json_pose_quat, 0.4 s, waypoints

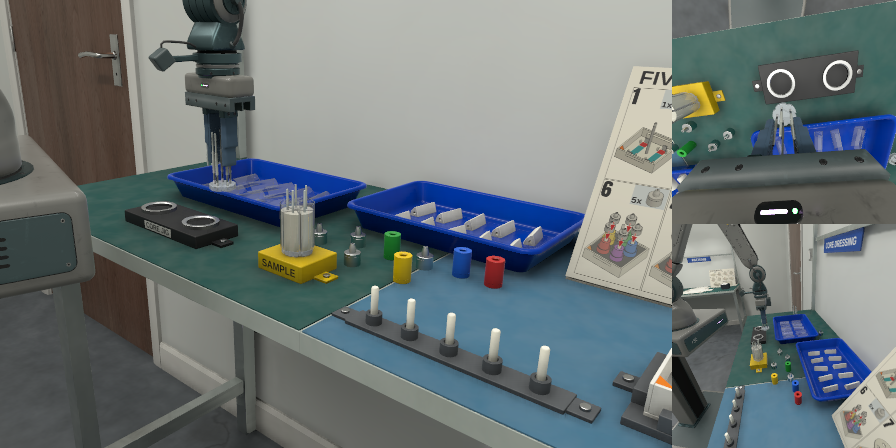R 416 147 119, 0 0 -100, -22 98 0, 26. Base. Camera 71 -678 304, 53 79 -31, 83 -56 2
{"arm": {"position": [0.416, 0.147, 0.119], "rotation": [0.001, -0.111, 0.994, 0.001], "gripper": 0.026}, "base": [0.000, 0.000, 0.000]}

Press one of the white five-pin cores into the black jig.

{"arm": {"position": [0.353, 0.227, 0.103], "rotation": [-0.003, -0.124, 0.992, 0.002], "gripper": 0.000}}
